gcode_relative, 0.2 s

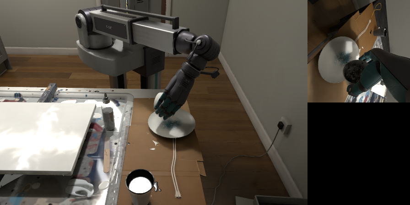R 174 621 85, 6 -61 -79, 83 48 -31, 83, tips 16 -1 122, 21 99 120, 4 96 123, -12 94 120, -28 94 102. Camera 669 1051 556, -57 -58 -58, -72 70 1

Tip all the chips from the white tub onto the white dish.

G91 G1 X-3.5 Y9.6 Z-1.8 A-3.7 B-1.3 C3.7 S68.5
